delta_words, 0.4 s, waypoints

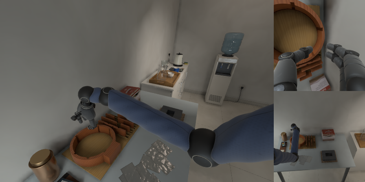R -302 503 571, -29 91 30, -75 -41 52, 41, tips 0 -32 176, 15 31 178, -15 31 178. Base. Camera 657, 0 45 89, 100 0 0

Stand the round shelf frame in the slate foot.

R left 27 down 31 near 8 tipnear 8 ccw 9 tipright 6 open 1t500500500i500500500m500500500
